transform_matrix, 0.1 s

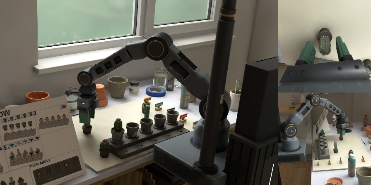R 516 279 86, 0 -1 -100, 51 -86 0, 54. Base. Camera -858 1238 846, 69 -63 -35, -65 -75 7
matrix: 0.858 0.513 -0.004 0.516 0.513 -0.858 -0.006 0.279 -0.006 0.004 -1.000 0.086; gripper: 0.054
base: 0.000 0.000 0.000

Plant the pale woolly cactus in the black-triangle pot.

matrix: 0.858 0.513 -0.002 0.516 0.513 -0.858 -0.005 0.278 -0.004 0.004 -1.000 0.070
